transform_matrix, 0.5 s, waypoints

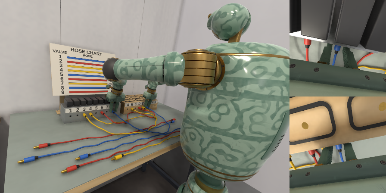R 610 -134 53, 17 -1 -99, 0 -100 1, 27. L 606 174 55, 16 0 -99, 0 -100 0, 27. Base. Camera -158 632 378, 71 -67 -23, -65 -74 15
right matrix: 0.986 0.000 0.169 0.610 0.002 -1.000 -0.007 -0.134 0.169 0.007 -0.986 0.053; gripper: 0.027
left matrix: 0.987 -0.002 0.160 0.606 -0.002 -1.000 0.001 0.174 0.160 -0.001 -0.987 0.055; gripper: 0.027
base: 0.000 0.000 0.000

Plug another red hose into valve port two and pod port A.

right matrix: 0.956 -0.230 0.183 0.571 -0.221 -0.973 -0.068 -0.141 0.193 0.024 -0.981 0.100
left matrix: 0.961 0.222 0.167 0.574 0.216 -0.975 0.049 0.216 0.173 -0.011 -0.985 0.101
